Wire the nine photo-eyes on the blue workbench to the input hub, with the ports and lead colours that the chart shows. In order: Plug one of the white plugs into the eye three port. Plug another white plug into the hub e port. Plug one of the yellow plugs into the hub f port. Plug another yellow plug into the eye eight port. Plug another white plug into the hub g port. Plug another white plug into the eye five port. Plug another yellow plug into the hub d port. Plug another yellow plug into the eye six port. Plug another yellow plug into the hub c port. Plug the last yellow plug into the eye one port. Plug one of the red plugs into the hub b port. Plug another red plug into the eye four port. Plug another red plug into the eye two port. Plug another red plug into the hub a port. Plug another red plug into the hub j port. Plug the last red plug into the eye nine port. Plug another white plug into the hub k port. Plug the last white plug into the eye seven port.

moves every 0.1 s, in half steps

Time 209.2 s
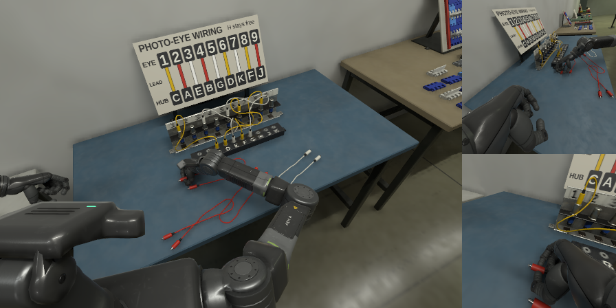C548 R439698395457588481459500591002t518534606i520558608m506544573r490540565l479539558e538662341 L357657351543588481459500409008t517470606i518436608m506457574r490460566l479460559e306632266

R500498498t501510494i500489493m500500497r500500497
Rt501506497i496494497m500500497r500500497l501501498
Rt502506497m500500497l501501498
Rm500500497r500500497l501501498
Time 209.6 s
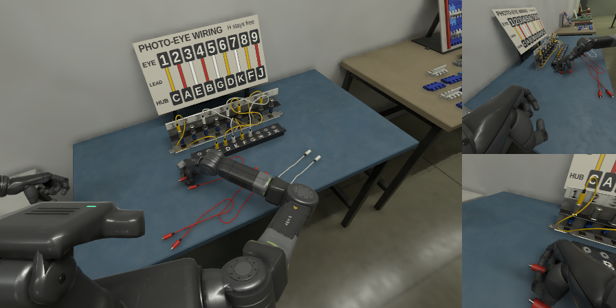C548 R439699395457588481459500591002t517534606i519557607m507544569r491540561l479540555e538662342 L357657351543588481459500409008t517470606i518436608m506457574r490460566l479460559e306632266

Rm500500497r500500497l500500498
hold
R502496498m500500497r499501497l500500498
R502490498
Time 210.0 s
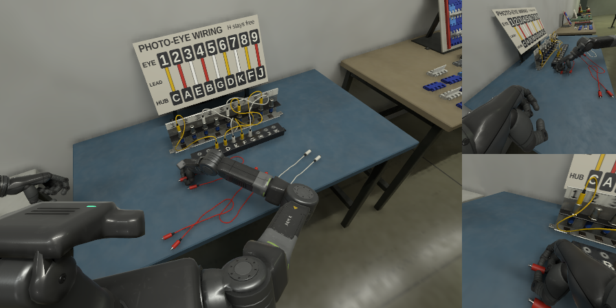C548 R439698395457588481459500591002t518534606i519558607m507544566r491540558l479540553e538662342 L357657351543588481459500409008t517470606i518436608m506457574r490460566l479460559e306632266

R502480500
R500468500m500501498r500501499l500501499
R500456502
R500454502
